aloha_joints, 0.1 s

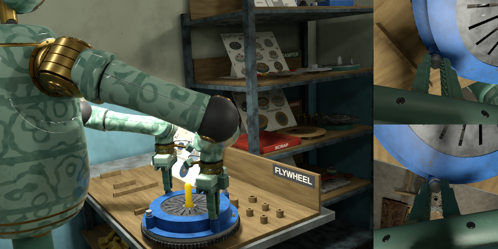R joints 54 55 -83 101 88 -84 149, 391 -299 123, 0 0 -100, 97 23 -1, 16. L joints 58 -5 -77 52 84 -97 -158, 472 -34 123, 0 0 -100, -89 -45 0, 16. Torso joints 479. Base. Camera -384 -945 577, 72 67 -19, 67 -74 -7
[1.020, -0.087, -1.345, 0.902, 1.461, -1.692, -2.756, 0.14, 0.949, 0.965, -1.450, 1.756, 1.537, -1.466, 2.604, 0.14, 0.479, 0.000, 0.000, 0.000]

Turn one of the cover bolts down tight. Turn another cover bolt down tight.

[1.021, -0.088, -1.345, 0.903, 1.462, -1.692, -2.787, 0.00, 0.949, 0.966, -1.449, 1.759, 1.537, -1.468, 2.640, 0.00, 0.479, 0.000, 0.000, 0.000]
